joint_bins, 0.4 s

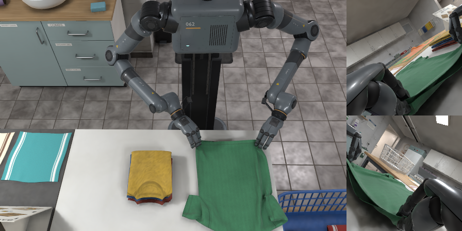R joints -8 43 -32 119 -165 20 -158, 434 -38 44, 39 33 -86, 76 42 50, 0, tips 14 38 124, 24 50 125, 6 50 126, -13 48 121. L joints -24 60 -26 120 23 -1 19, 442 229 42, 38 -32 -87, -75 43 -49, 0, tips 14 -40 123, 24 -48 124, 6 -50 126, -13 -48 121. Torso joints 778. Base. Camera 1223 -101 1284, -60 -3 -80, -1 100 -3

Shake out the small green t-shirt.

117 122 129 125 127 120 117 0 128 128 128 128 128 128 128 128 128 128 128 128 123 128 124 124 126 137 124 0 128 128 128 128 128 128 128 128 128 128 128 128 128 128 128 128
